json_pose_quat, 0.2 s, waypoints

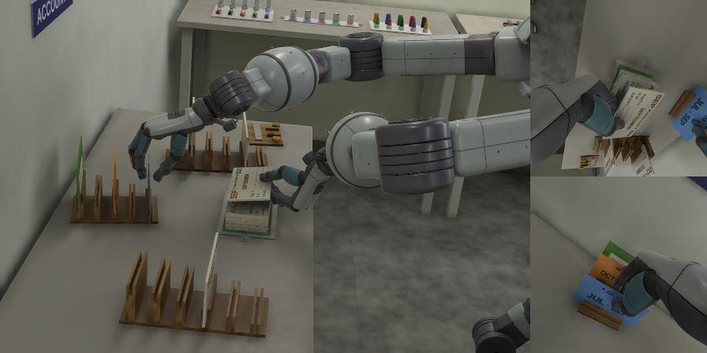R 979 -25 101, 27 6 -96, 94 18 28, 15, tips 22 41 153, 33 76 155, 9 76 154. L 717 -53 87, 79 -59 -17, 16 -7 98, 0, tips 21 -48 153, 29 -66 155, 5 -67 154. Base. Camera 710 1671 907, 1 -91 -42, -100 -5 8
{"right": {"position": [0.979, -0.025, 0.101], "rotation": [0.086, 0.631, 0.763, 0.111], "gripper": 0.015, "thumb": [0.022, 0.041, 0.153], "index": [0.033, 0.076, 0.155], "middle": [0.009, 0.076, 0.154]}, "left": {"position": [0.717, -0.053, 0.087], "rotation": [0.581, 0.678, 0.355, 0.278], "gripper": 0.000, "thumb": [0.021, -0.048, 0.153], "index": [0.029, -0.066, 0.155], "middle": [0.005, -0.067, 0.154]}, "base": [0.000, 0.000, 0.000]}

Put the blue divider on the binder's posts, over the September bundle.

{"right": {"position": [0.979, -0.024, 0.101]}, "left": {"position": [0.718, -0.054, 0.085], "thumb": [0.025, -0.084, 0.136], "index": [0.029, -0.042, 0.142], "middle": [0.006, -0.056, 0.148]}}
